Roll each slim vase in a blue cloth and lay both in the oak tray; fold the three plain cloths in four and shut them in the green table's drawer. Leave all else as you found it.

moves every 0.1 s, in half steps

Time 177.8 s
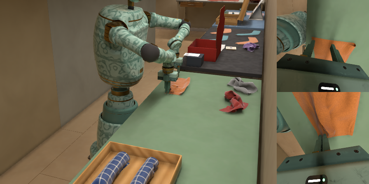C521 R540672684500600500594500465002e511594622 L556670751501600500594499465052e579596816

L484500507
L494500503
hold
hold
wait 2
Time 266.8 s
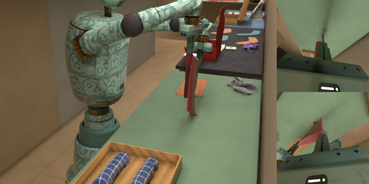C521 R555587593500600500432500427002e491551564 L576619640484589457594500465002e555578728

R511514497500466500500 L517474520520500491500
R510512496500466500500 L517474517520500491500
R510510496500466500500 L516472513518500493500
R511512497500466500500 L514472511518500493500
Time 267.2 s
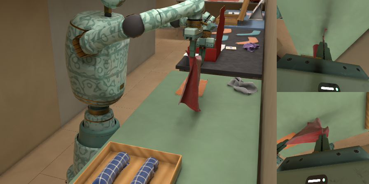C521 R557590592500600500453500412002e492552565 L579613643488595470594500465002e554570723

R513514496500464500500 L514468511520500491500
R514512494499462499500 L516466510520500491500
R513512496499462499500 L516464507520500491500
R513514496500462500500 L516462507520500491500
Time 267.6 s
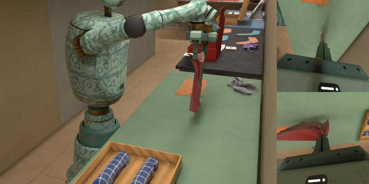C521 R560593592500600500479500402002e494553567 L583606645494598484594500465002e552563716

R513512496500466500500 L514462506520500491500
R513510496500468500500 L513466507518500493500
R510508496500472500500 L511472506516500493500
R506506497500478500500 L509478506511500494500
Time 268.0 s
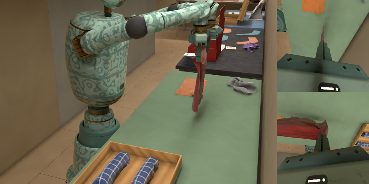C521 R563596591500600501503501400002e496554569 L586599646499600497594500465002e549557708

R503502497 L504486504
R500500497497496500500 L501494504501500499500
hold
hold
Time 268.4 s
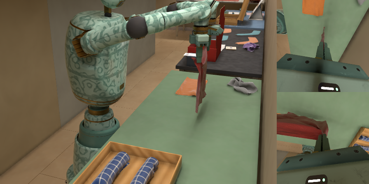C521 R564596591500600500508500400002e496554569 L586598646500600500594500465002e549556706

hold
hold
hold
hold
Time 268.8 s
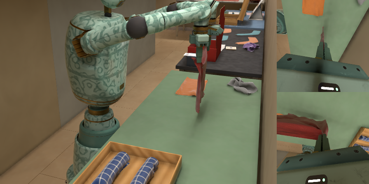C521 R564596591500600500508500400002e496554569 L586598646500600500594500465002e549556706

hold
hold
hold
hold
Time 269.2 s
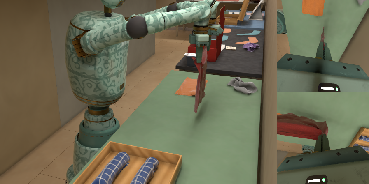C521 R564596591500600500508500400002e496554569 L586598646500600500594500465002e549556706

hold
hold
hold
hold
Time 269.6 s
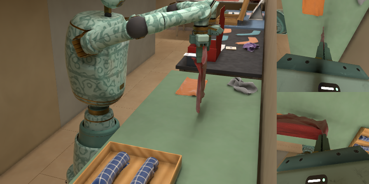C521 R564596591500600500508500400002e496554569 L586598646500600500594500465002e549556706

hold
hold
hold
R506506494 L510506499
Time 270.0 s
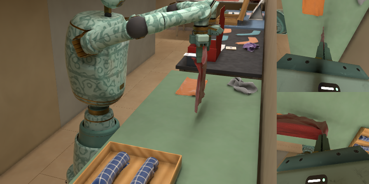C521 R564596591500600500508500400002e496554569 L586598646500600500594500465002e549556706

R516512490 L518512496
R521518487 L523518494
R520522489 L521520493
R511524491 L514522497
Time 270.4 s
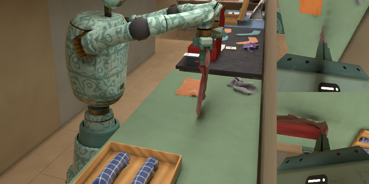C521 R568600589500600500508500400002e499556572 L590601645500600500594500465002e548559702

R501524496 L504524501500500500500
R494528500500498500500 L496526504
R490530501500496500500 L492528506e507506518
R486528503500496500500 L490530507
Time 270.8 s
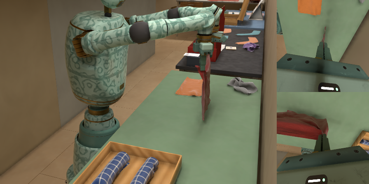C521 R568606589500600501510501401002e499560570 L590607645500600500594500465002e549561703

R483528503497496500500 L486528509
R476526504497496500500 L477528511
R470526507500494500500 L472526514
R465526510500494500500 L468526516
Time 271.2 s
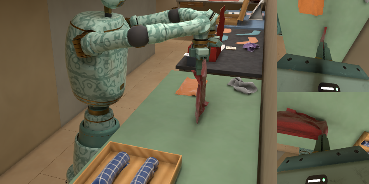C521 R564611591501600500514500401002e496562565 L586613646500600500594500465002e551562709

R463528511500496500500 L466528517
R462530513499496501500 L465532518
R460534511499496501500 L463536517
R458538511499496501500 L462538518
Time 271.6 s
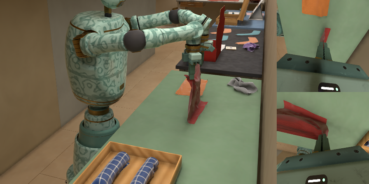C521 R557618594501600500518500402002e493566559 L578619649500600500594500465002e553564716

R455540514501494501500 L459540518
R455542514 L458540520
R453542513499496501500 L455542520
R452544514499494501500 L453544521
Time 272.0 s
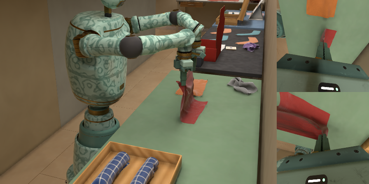C521 R548627597500600500522500402002e489571554 L570628652500600500594500465002e554568722

R453542516499494501500 L456544521
R453544516500496500500 L458544520
R455544514500496500500 L456544518
R453544513499494501500 L455542520
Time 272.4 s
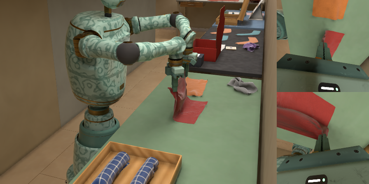C521 R539636601501600501526500403002e486576550 L561637656500600501594500465002e554572726

R452542514499494501500 L455542520
R452544514499494501500 L456544521
R452544514499494501500 L455544520
R453544513499494501500 L456544518
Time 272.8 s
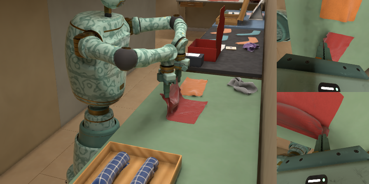C521 R530646604501600500531500405002e484581548 L551647659500600501594500465002e554576729

R455542514499494501500 L456540518
R456540513500494500500 L459540518499500501500
R458536511500496500500 L462536518
R460536511499496501500 L463536517
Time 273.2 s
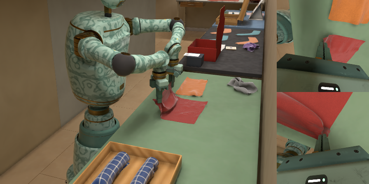C521 R521654607501600501535501406002e482587547 L543655662500600500594500465002e555581730

R462534510499494501500 L463532514
R463532509499494501500 L465532516
R465532510499494501500 L465530516
R466530509499496501500 L468528516
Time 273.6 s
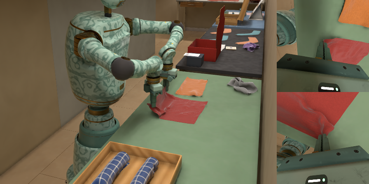C521 R514661610500600501539500408002e481591547 L536662665500600501594500465002e554585730

R467528507499496501500 L470526513
R472524506 L473524513
R472520506497498500500 L475520511
R475516506 L476516510
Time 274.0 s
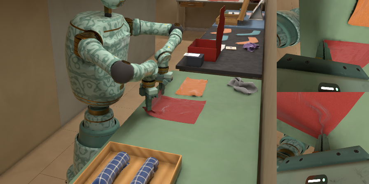C521 R509666612501600500541500409002e480594547 L531667667500600501594500465002e554589730

R476516504499500501500 L477514511
R480514503 L482512510
R484510501 L484508507
L490504504
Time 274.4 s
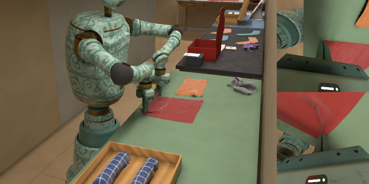C521 R506669613500600501542500409002e480596547 L527670668500600501594500465002e554591730

R493502499
hold
hold
hold
R496500496499500501515 L493498504499500501510
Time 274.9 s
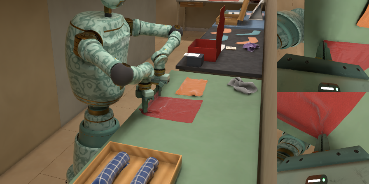C521 R505669613500600500542500409002e480597547 L527670668500600501594500465002e554591730

R496500496499500501531 L490498507499500501521
R497500497 L486498506
R496498499500500500505 L487496504499500501503
R496488499 L489488503
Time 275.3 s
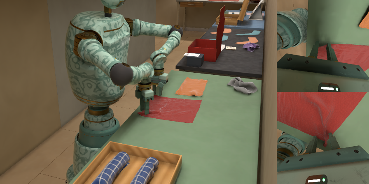C521 R505670612500600500542500409038e480597547 L525670669500600500594500465026e554592731

R497476500500498500504 L490476504500500500504
R497466500499496501500 L490468504
R499462499500492500503 L494466503500500500504
R503466497500488500500 L500468500
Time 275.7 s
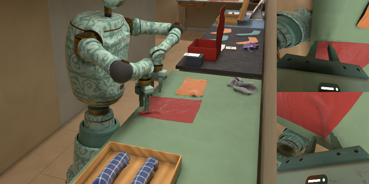C521 R504663612500600500545500411045e479593546 L523664670500600500594500465034e554587731

R510472496500484500500 L510472496500500500505
R521478490500474500500 L523478491
R532480484500466500504 L535480487500500500505
R541484482499462499500 L544484484
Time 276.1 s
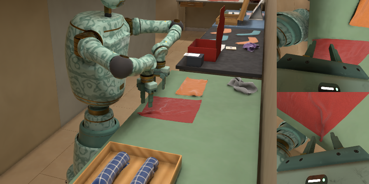C521 R508658610500600500560500420049e480587546 L528659668500600500594500465044e554583732

R541490482499462499500 L548488483
R541496482500464500500 L548494483
R541500482500468500500 L545500483500500500505
R540504483500468500500 L545506480
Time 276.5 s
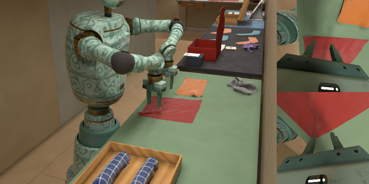C521 R517657606500600500579500439049e481584546 L538658665499600500594501465049e554582732

R540506483500470500503 L548506480
R540506483499472499500 L548506480
R538508484499472499500 L544506482499500499504
R531506486500478500500 L535506484
